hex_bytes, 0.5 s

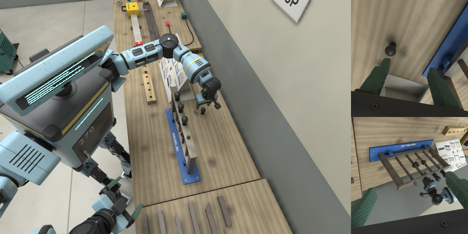R -159 707 169, 29 65 71, -64 -42 64, 110. L 164 902 708, -7 98 19, -94 0 -35, 60. Base. Camera 1088, 0 82 57, 100 0 0

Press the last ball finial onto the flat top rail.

8008008008008008000006925E4C367F07F97F5744800800800
